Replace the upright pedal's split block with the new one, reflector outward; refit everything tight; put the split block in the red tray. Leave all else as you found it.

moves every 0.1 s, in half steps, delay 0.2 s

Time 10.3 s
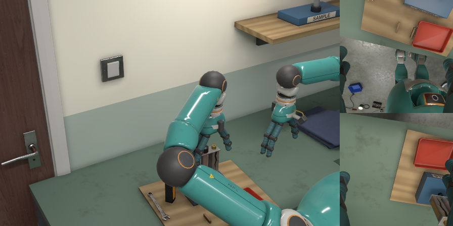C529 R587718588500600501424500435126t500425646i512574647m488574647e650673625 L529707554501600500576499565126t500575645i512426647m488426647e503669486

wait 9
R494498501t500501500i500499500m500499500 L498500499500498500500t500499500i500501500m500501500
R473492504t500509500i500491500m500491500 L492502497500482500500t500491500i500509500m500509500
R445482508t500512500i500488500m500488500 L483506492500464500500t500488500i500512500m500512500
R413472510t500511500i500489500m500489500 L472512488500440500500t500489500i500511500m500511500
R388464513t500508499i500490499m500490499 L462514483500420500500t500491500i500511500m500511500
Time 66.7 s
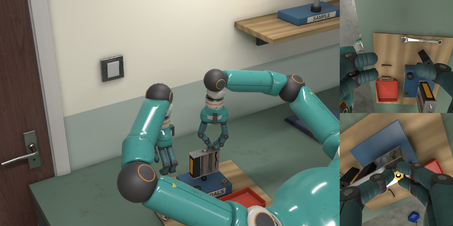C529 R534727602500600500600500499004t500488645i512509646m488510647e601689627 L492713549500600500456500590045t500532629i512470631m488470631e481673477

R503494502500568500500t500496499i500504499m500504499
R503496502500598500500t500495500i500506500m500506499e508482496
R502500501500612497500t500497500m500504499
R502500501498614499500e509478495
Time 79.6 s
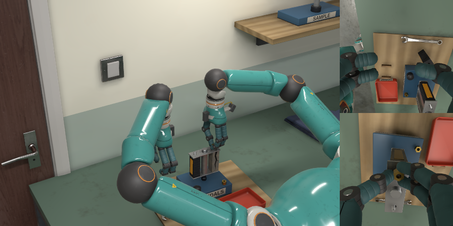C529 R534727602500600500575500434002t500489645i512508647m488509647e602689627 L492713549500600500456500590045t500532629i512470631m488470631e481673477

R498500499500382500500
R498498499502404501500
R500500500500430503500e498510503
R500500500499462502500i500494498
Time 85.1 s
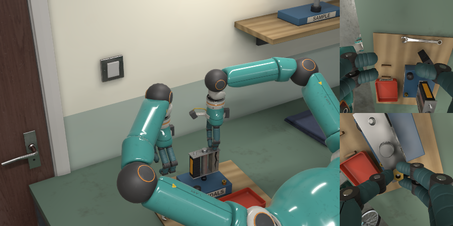C529 R535727601500600500469500595004t500488645i512508647m488510646e607671620 L492713549500600500456500590045t500532629i512470631m488470631e481673477

R505498504500378500500i500493497
R503498505500378500500m500494498
R501500506499380502500t500508497i500491497e496522512
R501500506500380503500m500493497
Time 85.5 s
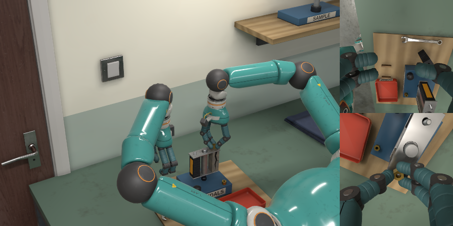C529 R536727601500600500403500525003t500489645i512508647m488510646e606677623 L492713549500600500456500590045t500532629i512470631m488470631e481673477

R501498506502378501500
R498500506502378501500e491522508
R498500506500380500500
R498498503500378500500e489518504
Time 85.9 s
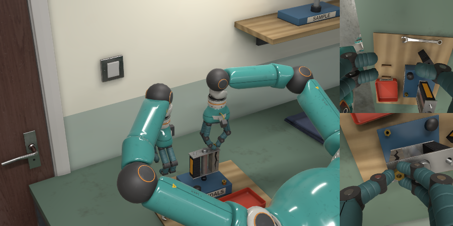C529 R536727602500600500419500441002t500490645i512508647m488510646e605682626 L492713549500600500456500590045t500532629i512470631m488470631e481673477

R498500503500378500500
R496500502500378503500e491520505
R496498502500378503500
R497498500500380503500e490516503
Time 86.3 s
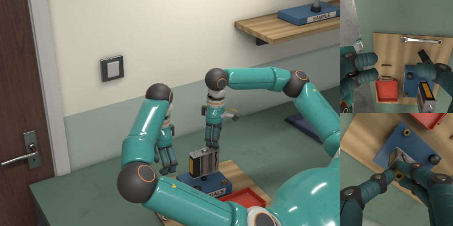C529 R535727602500600500496500400002t500490645i512508647m488510646e603686627 L492713549500600500456500590045t500532629i512470631m488470631e481673477

R496498499500378500500e493508499
R496496499500378500500e498494496
R498496499500378503500
R500496497500378503500e496510502
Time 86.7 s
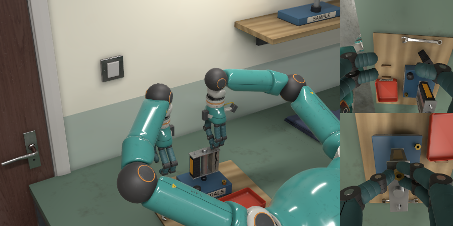C529 R534727602500600500567499426002t500490645i512508647m488510646e601688627 L492713549500600500456500590045t500532629i512470631m488470631e481673477

R500496497502382501500
R500498497500404500500
R500500497500430500500e499508502
R500500500500462500500t500507497i500493497m500493498
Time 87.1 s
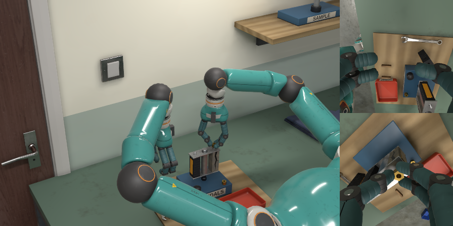C529 R534726602500600500600500509002t500490645i512508647m488510646e600691627 L492713549500600500456500590045t500532629i512470631m488470631e481673477

Rt500506497i500494497m500494498
R500500500500498500500
hold
R500500500m500495498
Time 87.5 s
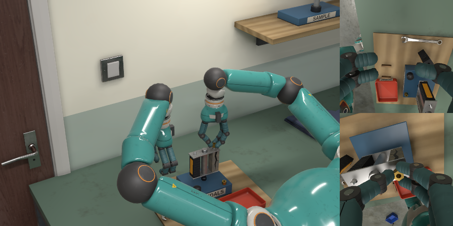C529 R534726602500600500596500526003t500489645i512508647m488510646e600691627 L492713549500600500456500590045t500532629i512470631m488470631e481673478

R500494500t500506498i500495498
R500490500t500505498
R500492500i500496498m500496498
hold
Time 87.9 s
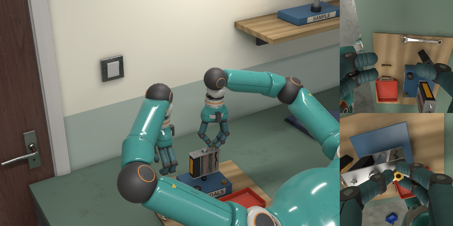C529 R534725602500600500597500526003t500489645i512508647m488510646e600691627 L492713549500600500456500590045t500532629i512470631m488470631e481673478

Rm500496499
hold
R500496500500502500500t500505498i500496499
R500484497500512500500
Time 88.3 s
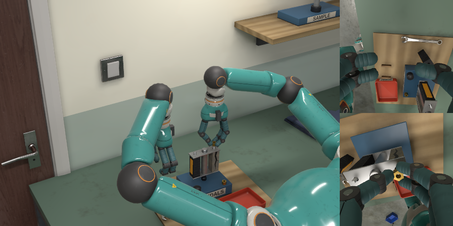C529 R534724602500600500597500526003t500489645i512508647m488510646e600690627 L492713549500600500456500590045t500532629i512470631m488470631e481673478

R499474494500528500500
R500480487502556501500e512462489
R500494484503584502500e511456486
R499498482503598502500e510466487
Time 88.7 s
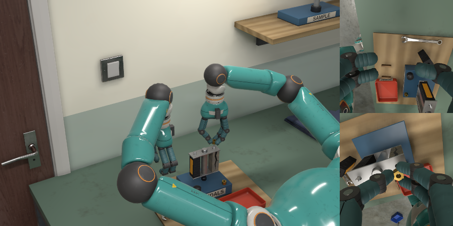C529 R534721601500600500599500512003t500489645i512508647m488510647e600686625 L492713549500600500456500590045t500532629i512470631m488470631e481673477

R499502482500602503500e502476488
R499500482500602503500t500506498i500495498m500495498e504474488
R499500482502602504500i500494498m500494498
R499500482502602504500
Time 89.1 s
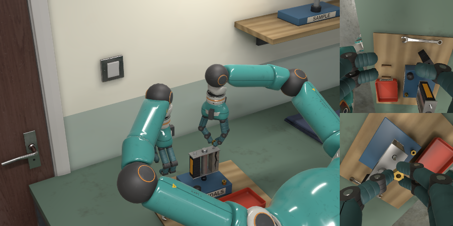C529 R534721597498600503577503436003t500489645i512508647m488510647e602680623 L492713549500600500456500590045t500532629i512470631m488470631e481673477

R499500482501602506500e501476486
R498500480499602504500i500495498m500495498e504472483
R501500480499602504500e504472483
R499500482499602507500e500482487
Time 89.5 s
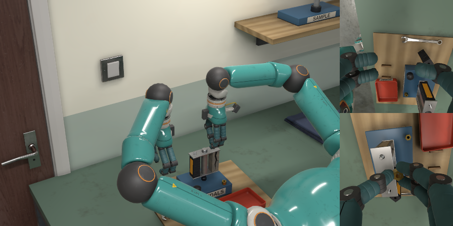C529 R533721593497600505513506401003t500489646i512508647m488509647e602674619 L492713549500600500456500590045t500532629i512470631m488470631e481673478

R499500482501602508500
R499500482499604507500
R499502482498600509500
R500520484499584507500e503482487
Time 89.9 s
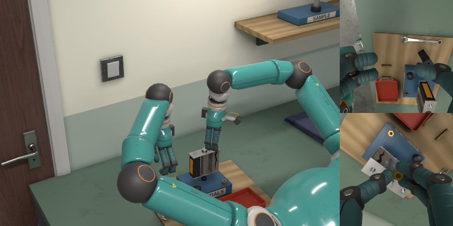C529 R533721589496600508450505414003t500489646i512508647m488510647e602670616 L492713549500600500456500590045t500532629i512470631m488470631e481673478

R499542489499564507500
R499578494499538504500i500496498
R501608498t500505498i500497498m500496498e485534519
R500618500500502500500e481540518
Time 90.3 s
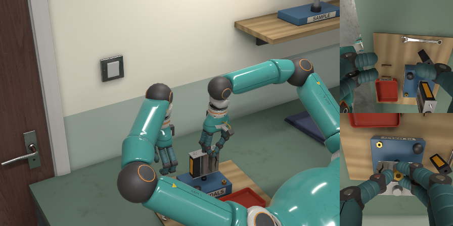C529 R533730586495599509411500455003t500489646i512508647m488510647e602670616 L492713549500600500456500590045t500532629i512470631m488470631e481673477

R500610500500500500500e479542517
R500580500e483534512
R500548500i500496499e489520507
R500528500
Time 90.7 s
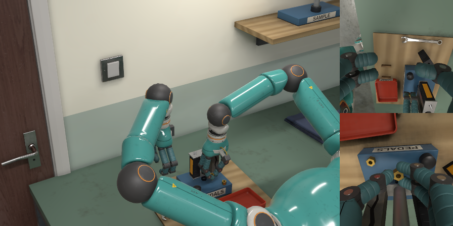C529 R533751586496599509410500456003t500489646i512508647m488510647e597678619 L492713549500600500456500590045t500532629i512470631m488470631e481673477

R500520500t500504499i500497499m500497499
Rt500501500i500499500m500499500
R500504500t500499500i500501500m500501500
Rt500498500i500503500m500502500
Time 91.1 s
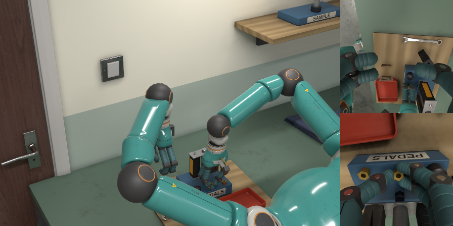C529 R533756586495599509410500456004t500488646i512508647m488510647e596680620 L492713549500600500456500590045t500532629i512470631m488470631e481673477

Rt500497500i500505500m500504500
R502502501t500495500i500506500m500505500
Rt500491500i500512501m500508500
Rt500490500i500512501m500508500
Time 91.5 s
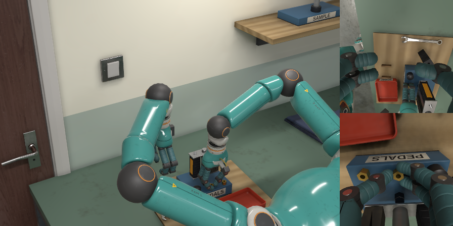C529 R533757586495599509410500456006t500488645i512509646m488512647e596680620 L492713549500600500456500590045t500532629i512470631m488470631e481673477

Rt500491500i500512501m500507499
Rt500494500i500510501
Ri500506501
R498494499t500504499i500499500m500496499
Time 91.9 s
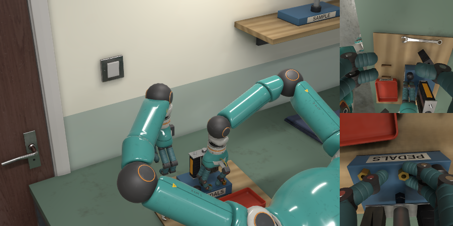C529 R533757586495599509410500456024t500478645i512518646m488521646e597680620 L492713549500600500456500590045t500532629i512470631m488470631e481673477

R498490499t500508498i500495499m500493499
Ri500494499
R500496500t500505499
hold
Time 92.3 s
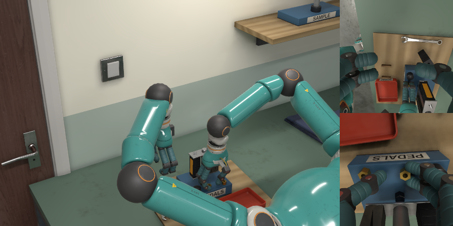C529 R533755586495599509410500456017t500483644i512516645m488517645e597680620 L492713549500600500456500590045t500532629i512470631m488470631e481673477

Ri500498500m500498500
Rt500496502i500504502m500503502
Rt500495502i500507502m500505502
R500496500i500508502m500506502
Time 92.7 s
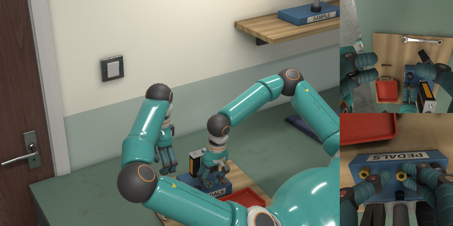C529 R533755586495599509410500456014t500484644i512514645m488516646e597679620 L492713549500600500456500590045t500532629i512470631m488470631e481673477

R500492500i500506501
R500492500m500503500
hold
hold
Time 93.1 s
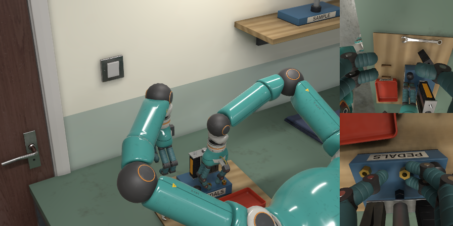C529 R533754586495599509410500456024t500480645i512522647m488521647e597679619 L492713549500600500456500590045t500532629i512470631m488470631e481673477

Rm500500499
Ri500499499
Ri500498499m500498500
Rm500498500
